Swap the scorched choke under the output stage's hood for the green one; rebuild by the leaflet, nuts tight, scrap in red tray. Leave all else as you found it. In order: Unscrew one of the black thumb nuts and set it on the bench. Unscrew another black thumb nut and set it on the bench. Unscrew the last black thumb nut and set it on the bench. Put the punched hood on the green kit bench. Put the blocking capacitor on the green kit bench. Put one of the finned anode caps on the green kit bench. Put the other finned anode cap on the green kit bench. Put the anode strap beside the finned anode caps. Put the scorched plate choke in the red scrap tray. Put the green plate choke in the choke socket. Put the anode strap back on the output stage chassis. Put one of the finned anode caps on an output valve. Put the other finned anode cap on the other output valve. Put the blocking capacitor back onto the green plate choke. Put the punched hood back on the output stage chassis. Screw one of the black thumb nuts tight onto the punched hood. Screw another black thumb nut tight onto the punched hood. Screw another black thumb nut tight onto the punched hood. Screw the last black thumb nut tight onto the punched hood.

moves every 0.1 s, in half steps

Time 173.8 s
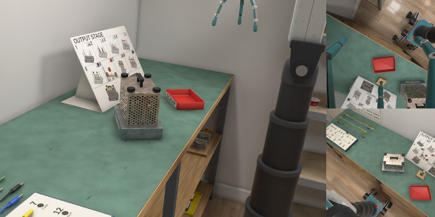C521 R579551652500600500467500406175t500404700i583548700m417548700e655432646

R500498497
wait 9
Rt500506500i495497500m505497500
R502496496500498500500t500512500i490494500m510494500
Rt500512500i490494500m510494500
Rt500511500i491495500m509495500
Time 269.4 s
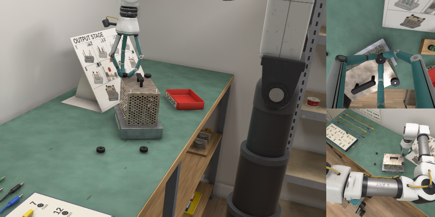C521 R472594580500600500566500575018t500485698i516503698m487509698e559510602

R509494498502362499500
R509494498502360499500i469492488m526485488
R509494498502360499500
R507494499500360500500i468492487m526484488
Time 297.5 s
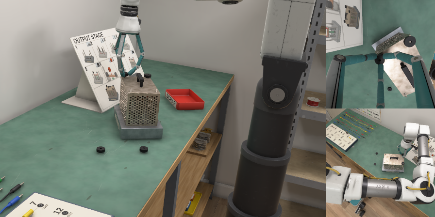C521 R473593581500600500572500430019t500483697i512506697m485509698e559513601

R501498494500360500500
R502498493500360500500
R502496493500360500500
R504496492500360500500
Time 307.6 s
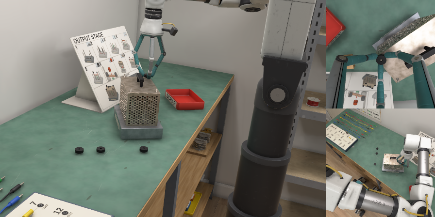C521 R493594585500600500420500440020t500486698i516507699m484509699e580518603

Rt500520492i470484486m529483486
Rt500518493i471486487
Ri471487487
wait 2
R503494497
hold
Ri470488487m528481486
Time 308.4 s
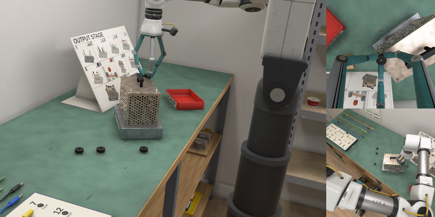C521 R493594585500600500420500440019t500487697i515507698m485509699e580518603

hold
hold
R502494499500454500500
R502494499500410500500
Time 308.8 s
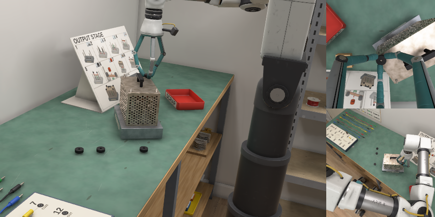C521 R493594585500600500428500431018t500487697i513509698m483507699e580517603

R502494499500374500500
R500494500500364500500i475484488m531487487
R499494498500362500500i477482488m533489487
R499494498500362500500i478481488m534491486
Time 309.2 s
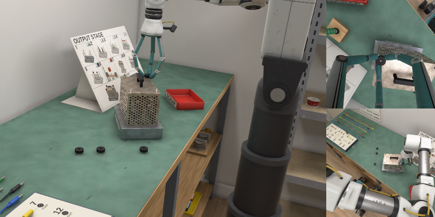C521 R493594586500600500497500400018t500487697i511509698m482505699e580516604

R500494497500362500500
R502494496500360500500m535489486
R503494495502360499500
R503494495501360502500
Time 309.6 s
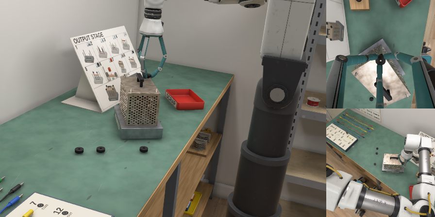C521 R493594586500600500571500429018t500486697i512507698m483507699e580514604

R503494495500360500500
R506494495500360500500
R506494495500362500500
R506494495500362500500
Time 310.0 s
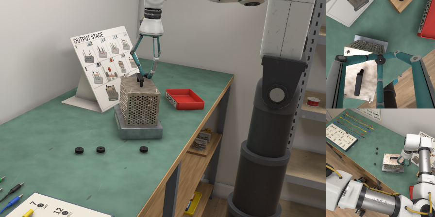C521 R492594585500600500600500502018t500485697i514505698m485507699e579513605

R506494498500362500500t499519493i475487488m532489486
R506494498502360499500
R506494498502360499500t499520493i473489488m529487487
R507494499500360500500
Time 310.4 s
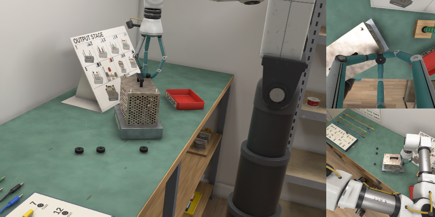C521 R492594585500600500567500574018t500485697i515504698m486508698e579512605

R507494499500362500500t499519493i472490488
R507494499500362500500
R507494499500362500500
R506494501500360500500
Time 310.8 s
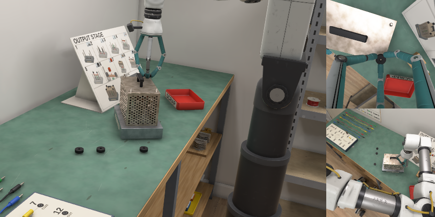C521 R492594585500600500493500600019t500485697i515505698m486508698e579510605

R506494501500360500500i470490488m528485487
R506494501502360499500
R506494501502362499500
R506494501502368499500t500514496i477492491m521488491
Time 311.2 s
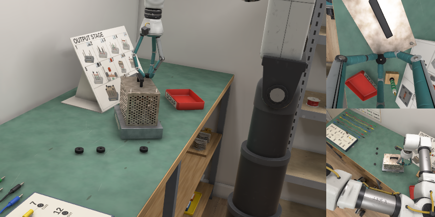C521 R493594585500600500423500564019t500486697i515506699m486508699e579509605

R504494502500406500500t500504499i492497498m507496498
R504496502500448500500t500499500i501500500m500501500
R503496500500480500500t500498500m499501500
Rt500498500i501500500
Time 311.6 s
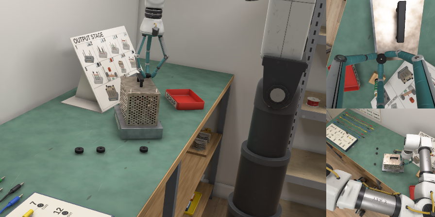C521 R493593585500600500406500535024t500483698i518508700m485509699e579509606

Rt500498500i500500499m498501500
Rt500494500i504503499m494503500
Rt500493501i504504499m494503500
Ri504505500m495503500
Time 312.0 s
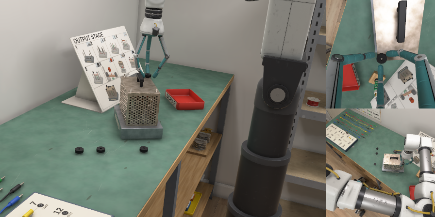C521 R493594586500600500406500535035t500477698i522511699m479512699e579509606

Rt500497501i501503500
Ri500501501
R502498496t500499501
hold
hold
R502498496
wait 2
R502498496500546500500
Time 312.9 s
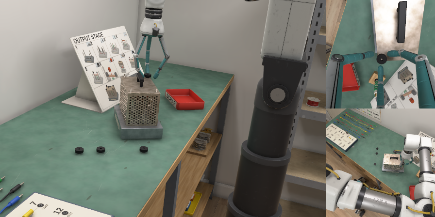C521 R493594585500600500406500535039t500475700i523513700m478513699e579509606

R502498496500590500500
R500498497500626500500e500500500
R500496497500634500500
R500496497500638500500
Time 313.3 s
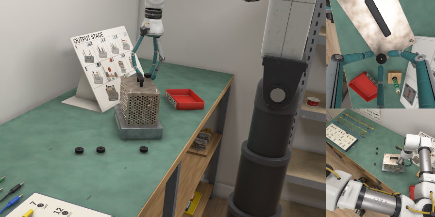C521 R493594585500600500442500582039t500475700i523513700m478513699e579509606

R502496496500638500500
R502498496500640500500
R502496496501640502500
R502498496502638499500
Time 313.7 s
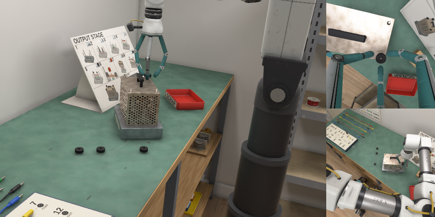C521 R493594585500600500520500598039t500475700i523513700m478513699e579510605

R502498496500638500500
R500498497500638500500
R500496497501640502500
R500496497501640502500
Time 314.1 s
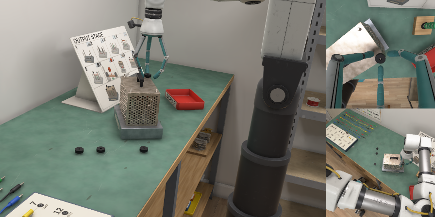C521 R493594585500600500584500554039t500475700i523513700m478513699e579512605

R502498496500638500500
R502498496500638500500
R502496496500638500500
R502498496502640499500
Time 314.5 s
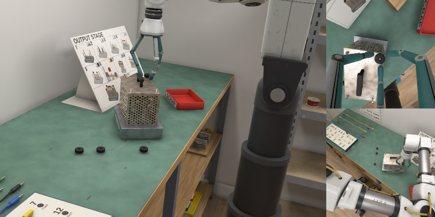C521 R493594585500600500597500476039t500475700i523513700m478513699e580513604

R500496497500640500500
R502498496500640500500
R502498496500638500500
R502498496500638500500
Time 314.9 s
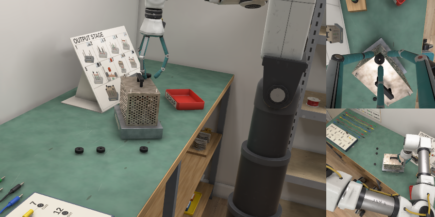C521 R493594585500600500549500413039t500475700i523513700m478513699e580515604

R500496497500638500500t500503500i497499500m502499501
R500496497500638500500t500503499i496498499m502499500e502502499
R500496497500638500500t500509497i488494496m511494497
R502496496500640500500t500501500i499500500m501499500
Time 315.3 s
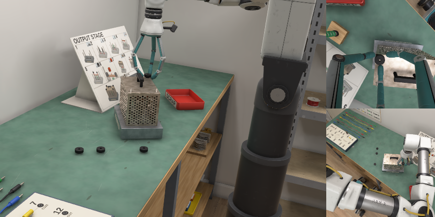C521 R493594585500600500471500404030t500479699i518510698m481511699e580516603

R502498496500632500500t500505499i493496498m507496498
R503498497500596500500t500510497i488493496m513492495
R502498499500554500500t500519493i477487490m523486490
Ri482489492m522484490
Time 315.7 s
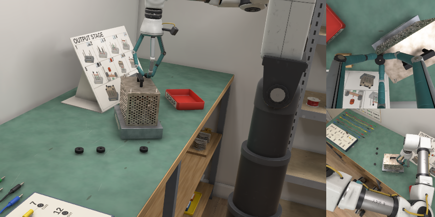C521 R493594585500600500422500438020t500484697i512506697m486512698e580518603

Rt500514495i481491492m520483491
Ri481492493m519481491
Rt500514496m517480492
hold
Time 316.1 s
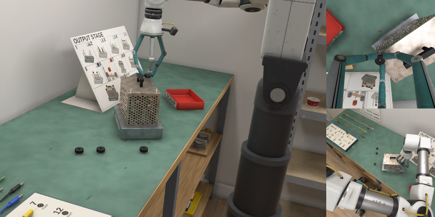C521 R493594585500600500420500440018t500484697i512506697m487513698e580518603

hold
R502496499502454499500
R502496499502410499500
R502496499500374500500i482492493m519480491
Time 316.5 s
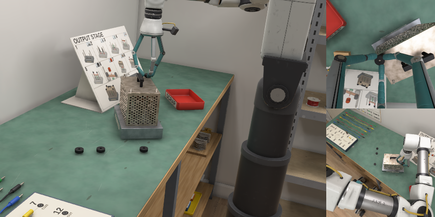C521 R493594584500600500434500425018t500484697i510507697m485511698e580517603

R502496499500364500500
R500496500500360500500i484492493m520482490
R499496498500358500500
R499496498500358500500
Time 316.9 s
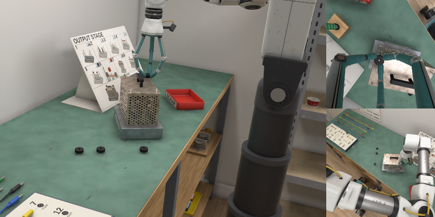C521 R493594585500600500507500400018t500483698i509507696m484509698e580515604

R497496497500360500500
R498496494500360500500i486492494m521484490
R498496494498360501500
R498496491498358501500
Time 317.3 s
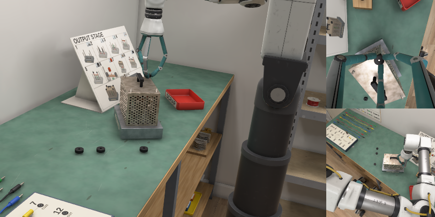C521 R493594586500600500577500436018t500482698i510506697m485509698e579514604

R498496491498358501500
R500496490500358500500
R501496489500360500500
R503496487500360500500m519483491
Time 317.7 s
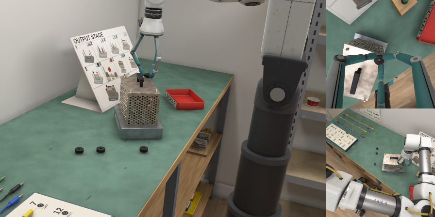C521 R493594586500600501599500511019t500482698i510506697m486510698e579512605

R503496487499358498500
R504496486499358498500
R506498488499358498500
R506498488499358498500t500517494i482493492m517482491
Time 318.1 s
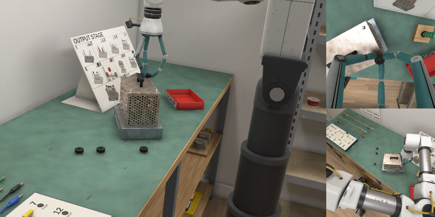C521 R492594586500600501560500580019t500483698i512506697m487511698e579511605

R507496489499358498500
R508496491499360498500
R509496492499360498500t500515495i480492492m517480491
R509496492500360500500
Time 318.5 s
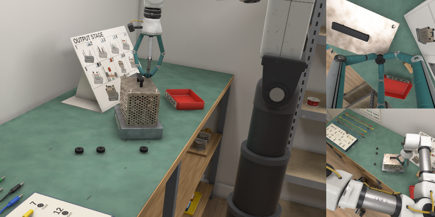C521 R492593585500600500484500599019t500484697i513506697m486510698e578510605

R508498494500360500500
R509498495502360499500
R509498495500366497500t500511496i485493494m514486493
R507498497500402497500t500504499i495498498m505495498
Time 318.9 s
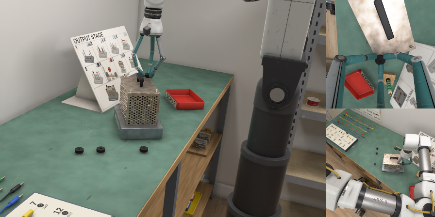C521 R492593585499600501418499557019t500484697i512507697m485510698e579509606

R509498498499444498500t500499500i501500500m501500500
Rt500498500i502500500m499500500
Rt500497500i502500500m499499500
R503498497t500497500i501500500m498500500
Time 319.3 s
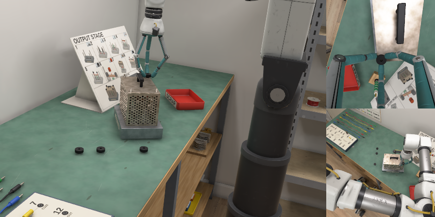C521 R493593585500600500406500535025t500482697i515510698m483511698e579509606

Ri502499500m498501500
hold
Ri501499499
R500496497500524500500
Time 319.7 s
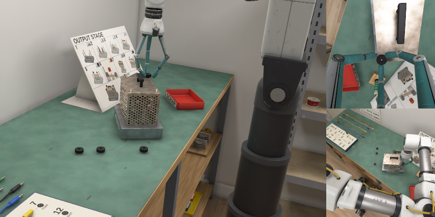C521 R493593585500600500407500536028t500480697i517509697m481512699e579509606

R500496497500568500500
R502498496500608500500
R502498496502630499500
R502498496502636499500e503500500
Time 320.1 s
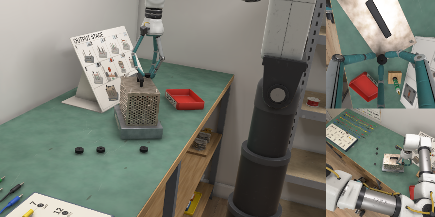C521 R493593585500600500443500582029t500480697i519508697m481512699e579510605

R500496497501638502500i498501501
R502498499501638502500
R503498497501638502500
R503498497500638500500i497501500
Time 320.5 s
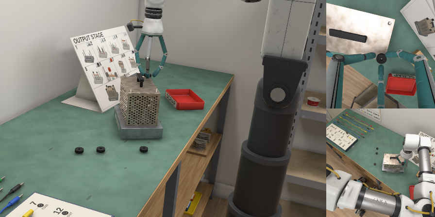C521 R493593585500600500519500598029t500480697i518509698m481512699e579510605

R502498496500640500500i496501499
R500496497500640500500
R502496496500640500500i497500499
R503496497500638500500
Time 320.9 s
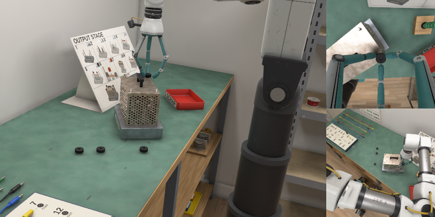C521 R493593585500600500585500553028t500480697i516510698m481512699e579511605

R502498496501638502500i498499499
R502498496500638500500i498499499
R500496497500640500500
R500498497500640500500
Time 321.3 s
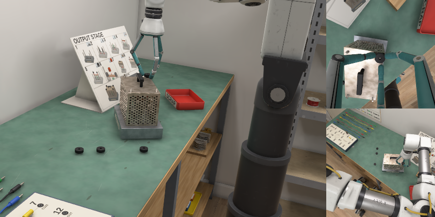C521 R493593585500600500597500476028t500479697i515509697m481512699e580513604

R500498497502640499500i501499500
R500498497502638499500
R502496496500638500500i502500501
R503496497501638502500
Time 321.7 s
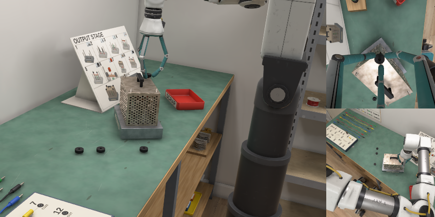C521 R493593585500600500549500413028t500479697i516509697m481512699e579515604

R503496497501638502500
R503498497500638500500t500497501i501501501m500499500e504504499
R500498497500640500500t500503500i493496499m508494498
R499498498500640500500t500511497i483491494m517489494
